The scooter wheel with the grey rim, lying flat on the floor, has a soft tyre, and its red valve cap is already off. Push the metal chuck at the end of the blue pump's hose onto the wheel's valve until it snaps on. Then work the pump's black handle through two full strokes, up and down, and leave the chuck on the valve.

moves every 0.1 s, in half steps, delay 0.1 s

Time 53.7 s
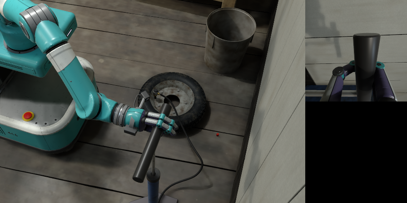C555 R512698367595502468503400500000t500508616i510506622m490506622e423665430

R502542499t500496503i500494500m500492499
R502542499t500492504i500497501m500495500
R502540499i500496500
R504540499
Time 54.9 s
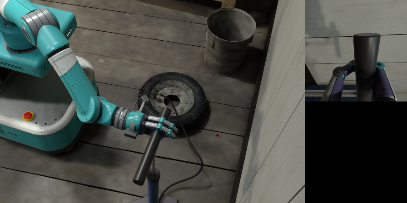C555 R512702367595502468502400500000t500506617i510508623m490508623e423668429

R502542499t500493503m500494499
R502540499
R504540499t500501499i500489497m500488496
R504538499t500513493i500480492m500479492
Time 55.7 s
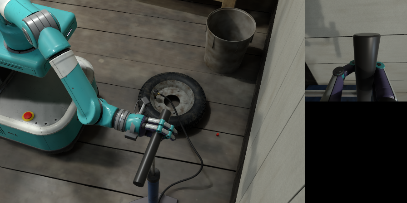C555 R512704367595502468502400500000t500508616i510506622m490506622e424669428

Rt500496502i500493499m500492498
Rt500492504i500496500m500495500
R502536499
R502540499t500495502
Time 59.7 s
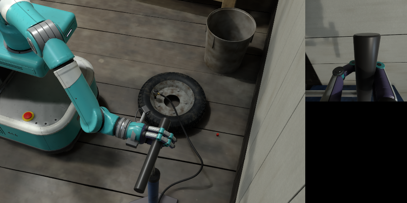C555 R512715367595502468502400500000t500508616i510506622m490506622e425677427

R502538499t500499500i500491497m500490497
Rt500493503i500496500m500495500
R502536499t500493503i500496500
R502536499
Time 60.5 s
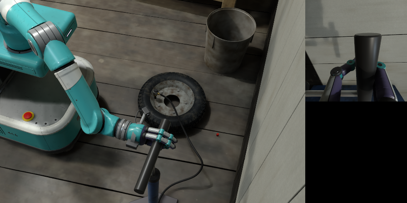C555 R512717367595502468502400500000t500503618i510509624m490509624e425678426

R502536499t500513491i500479490m500478490
R502536499t500505497i500485494m500484494
R502536499t500498501i500491498m500490498
R503536501t500493503i500496500m500495500
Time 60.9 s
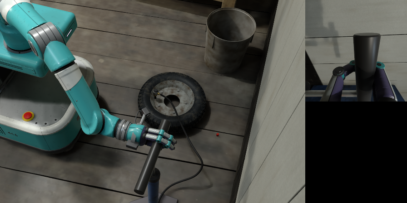C555 R512718367595502468502400501000t500507617i510507622m490507623e425678426

R503536501t500493503i500496500
R502538499m500494499
Rm500492498
R502536499t500507496i500485495m500484494
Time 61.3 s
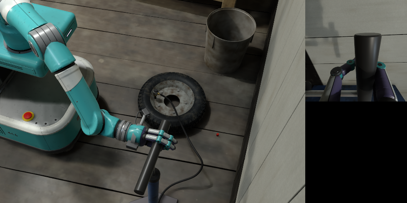C555 R512718367595502468502400501000t500500620i510511624m490511625e426679426

R503536501t500517489i500477489m500476489
Rt500519486i500474487m500473487
R503536501t500513491i500479490m500478490
R502536499t500505497i500485495m500484494
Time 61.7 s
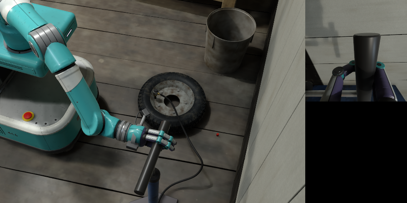C555 R512719367595502468502400500000t500508616i510506622m490506622e426679426

R502536499t500499501i500491498m500490497
Rt500493504i500496500m500495500
R503534501t500493503i500496500m500495500
hold
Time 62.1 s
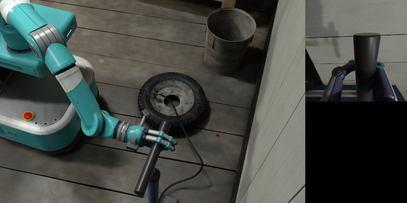C555 R512720367595502468502400501000t500505618i510509624m490509624e426680426

hold
Rt500502499i500489497m500488496
Rt500513493i500481492m500480491
R502532499t500520486i500474487m500473486
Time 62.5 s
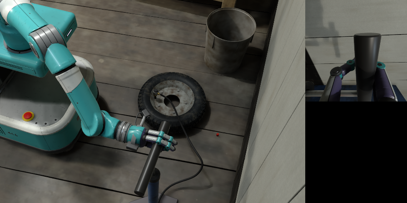C555 R512720367595502468502400500000t500503619i510509624m490509624e426680426

hold
R502534499t500509494i500482492m500482492
R503536501t500502498i500489496m500488496
R503538501t500496502i500494499m500493499
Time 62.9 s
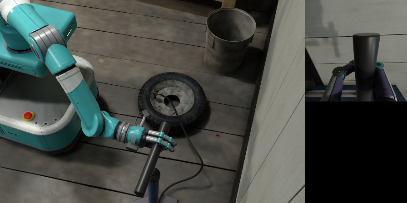C555 R512721367595502468502400501000t500507617i510506622m490506622e426681426

R503538501t500493503i500497500m500496500
R502536499
R502534499
R503534501t500501500i500490498m500489497
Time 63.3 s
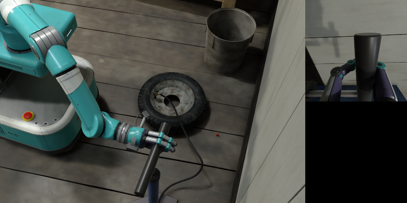C555 R512722367595502468502400501000t500501619i510510624m490510624e426682426

R503534501t500512493i500482493m500480492
R503534501t500520487i500474488m500473487
R502534499t500517488i500475488
Rt500509494i500482492m500481492
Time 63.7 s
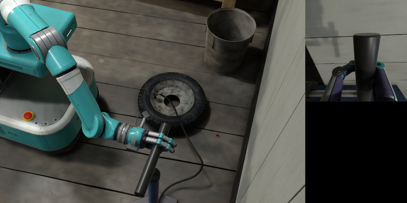C555 R512722367595502468502400500000t500507616i510507622m490506622e426682426

R502534499t500502499i500488496m500487496
R503534501t500496502i500493499m500493499
R503534501t500493503i500496500m500495500
R503534501
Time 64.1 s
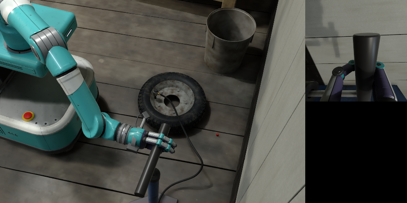C555 R512723367595502468502400500000t500505618i510508624m490508624e426682426

R502534499
R502534499
Rt500508496i500485494m500483493
R503534501t500517490i500478490m500476489
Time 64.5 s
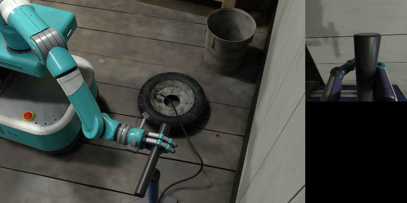C555 R512723367595502468502400501000t500502619i510510624m490510624e426683425

R503534501t500519486i500475487m500474486
R503534501t500511493i500481492m500480491
R502534499t500503498i500488495m500487495
R502534499t500496502i500494499m500493499
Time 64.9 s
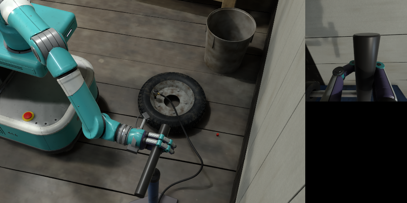C555 R512724367595502468502400501000t500507617i510506622m490506622e426684425

R502534499t500493503i500496500m500496500
R503534501i500496500
R503534501
Rm500492498
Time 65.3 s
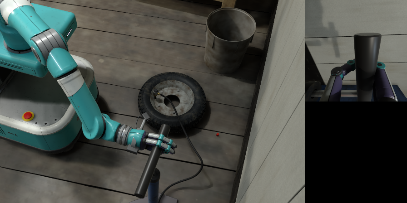C555 R512724367595502468502400501000t500502619i510510624m490510624e426684425

R502532499t500508496i500485494m500484494
R502532499t500517490i500477490m500476490
R502532499t500519486i500475487m500474487
R503534501t500510493i500481492m500480491
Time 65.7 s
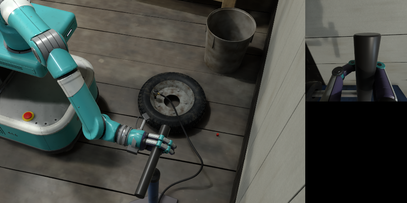C555 R512725367595502468502400501000t500506617i510507622m490507623e426684425

Rt500503498i500488496m500486495
Rt500496502i500494499m500493499
R502532499t500493503i500497500m500496500
R502534499i500496500
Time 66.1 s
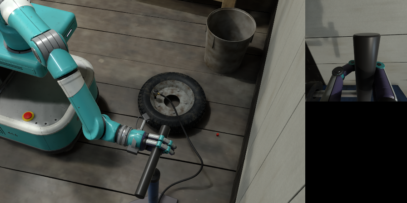C555 R512725367595502468502400500000t500505618i510508623m490508623e426685425

hold
R503532501m500492498
R503532501t500508496i500485495m500484495
Rt500517490i500477490m500476490
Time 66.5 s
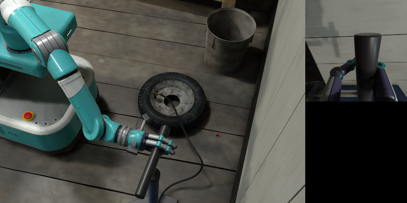C555 R512726367595502468502400500000t500500620i510511624m490511624e426685425

R502532499t500519487i500474487m500473487
R502534499t500513491i500479490m500478489
Rt500506496i500485494m500484493
Rt500499500i500491498m500490497
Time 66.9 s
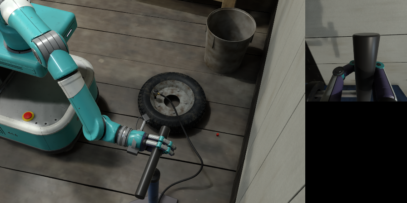C555 R512726367595502468502400501000t500507617i510506622m490506622e426686425

R503534501t500493503i500497500m500496500
Rt500493503
hold
R502532499
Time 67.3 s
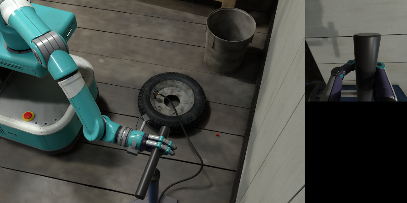C555 R512727367595502468502400500000t500502619i510510624m490510624e426686425

R502532499t500507496i500486495m500484494
R503532501t500517489i500478490m500477489
R503532501t500520487i500475488m500474487
Rt500513491i500479490m500478490
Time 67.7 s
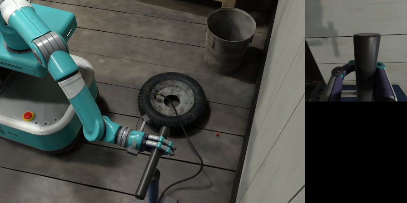C555 R512727367595502468502400501000t500506617i510507622m490507622e426686425

R502534499t500505496i500486494m500485494
Rt500499500i500491497m500490497
Rt500493503i500496500m500495500
R503532501t500493503i500497500m500496500
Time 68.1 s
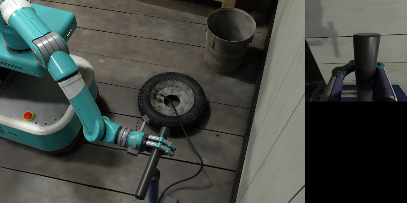C555 R512727366595502468502400501000t500506617i510507622m490507623e426687425

Ri500496500
R503532501
Rt500507496i500486495m500484494
Rt500517490i500477490m500476490
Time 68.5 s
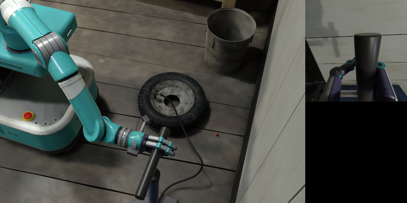C555 R512728367595502468502400500000t500500620i510511624m490511624e426687425

R502530499t500520487i500474487m500474487
Rt500513491i500479490m500478489
Rt500505497i500486495m500485494
Rt500499501i500492498m500491498
Rt500493503i500497500m500496500
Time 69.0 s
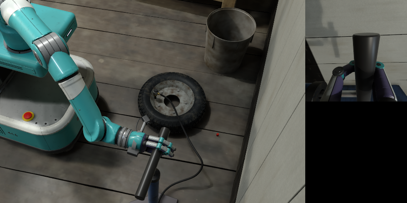C555 R512728366595502468502400501000t500507616i510506622m490506622e426687425

Rt500493503i500497500m500496500
R503530501m500495499
R503532501
Rt500502499i500490497m500489496
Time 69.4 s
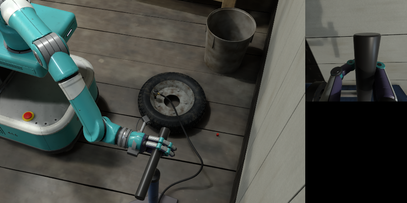C555 R512728367595502468502400501000t500501619i510510624m490510624e426687425

R503532501t500513492i500482492m500481492
Rt500520486i500475487m500474487
R502532499t500516490i500478490m500477490
Rt500506497i500485495m500484494
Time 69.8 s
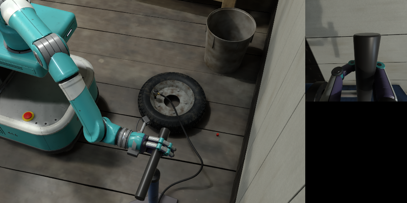C555 R512729367595502468502400501000t500506617i510507622m490507623e426688425

Rt500499500i500491498m500490497
R503532501t500493503i500496500m500495500
Rt500493503i500496500m500495500
hold
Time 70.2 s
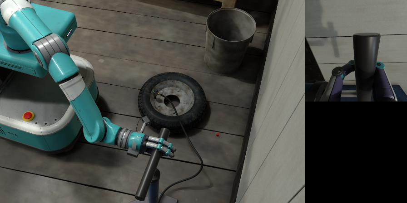C555 R512729366595502468502400501000t500505617i510507623m490507623e426688425

R503532501m500493498
Rt500508497i500486495m500484494
Rt500517490i500478490m500477489
R502530499t500520486i500475487m500474487
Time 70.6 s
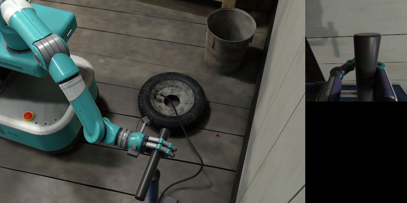C555 R512730367595502468502400501000t500501619i510510624m490510624e426689425

Rt500511492i500481491m500480491
R503532501t500503498i500488496m500487496
Rt500496502i500494499m500493499
Rt500493503i500497500m500496500
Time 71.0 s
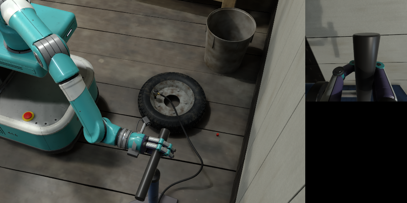C555 R512730366595502468502400501000t500507617i510506622m490506623e426689425

Rm500495499
R503532501
Rm500492498
Rt500507496i500486495m500484494
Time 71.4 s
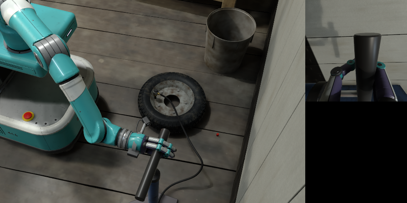C555 R512730367595502468502400500000t500501620i510510624m490510624e426689425

Rt500517489i500478490m500476489
R502530499t500520487i500475488m500474487
Rt500513491i500479490m500478490
Rt500505496i500486495m500485494
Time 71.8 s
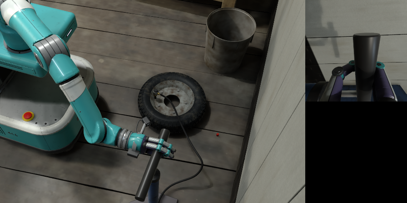C555 R512730366595502468502400501000t500507617i510506622m490506622e426689425

R503532501t500499500i500491498m500490497
Rt500493503i500497500m500495500
Rt500493503m500496500
hold
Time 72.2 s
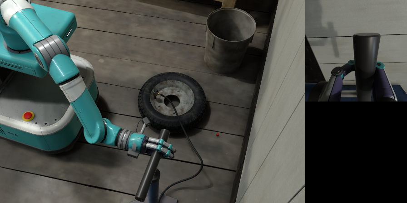C555 R512731366595502468502400501000t500504618i510508623m490508624e427690425

R503530501t500497502
R503530501t500503499i500490497m500488496
Rt500513493i500482493m500481492
R503530501t500520486i500475488m500474487
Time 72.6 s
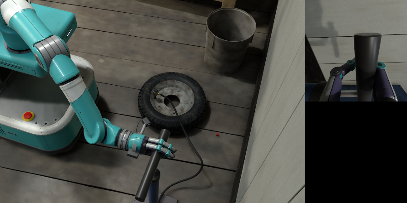C555 R512731366595502468502400501000t500501619i510509624m490510624e427690425

Rt500516489i500478489m500477489
Rt500507496i500485494m500484494
Rt500499500i500491498m500490498
R501532502t500493503i500497500m500495500
Ri500497500m500495500
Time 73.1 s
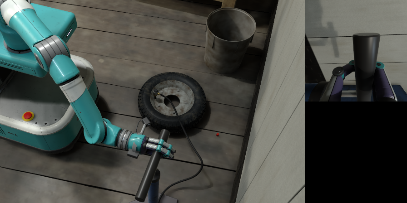C555 R512731366595502468502400501000t500506617i510507623m490507623e427690425

Rm500494499
R502530499
Rt500502499i500490497m500488496
R503530501t500513493i500482492m500480491
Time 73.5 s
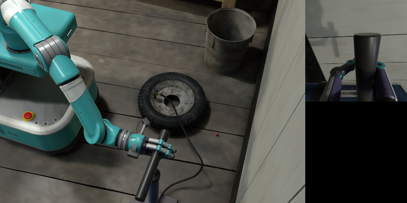C555 R512732366595502468502400501000t500500620i510510624m490511625e427690425

Rt500520487i500475488m500474487
Rt500515490i500478490m500477489
Rt500507496i500485494m500484494
R503532501t500499500i500491498m500490497
